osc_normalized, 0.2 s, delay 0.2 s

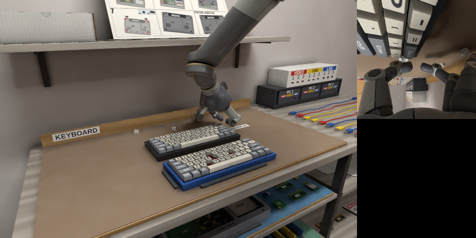R 605 -396 36, -3 -58 -81, 98 -16 8, 17, tips 0 -21 158, 30 124 158, 0 19 160, -30 125 157. Base. Camera 203 349 352, 61 -71 -35, -76 -65 -2

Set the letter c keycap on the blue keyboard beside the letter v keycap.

[-0.017, -0.008, -0.015, 0.000, 0.000, 0.000, 0.78, 0.000, 0.000, 0.000, 0.000, -0.019, 0.009, 0.000, 0.000, 0.000, 0.000, 0.000, 0.000, 0.000, 0.000, 0.000]
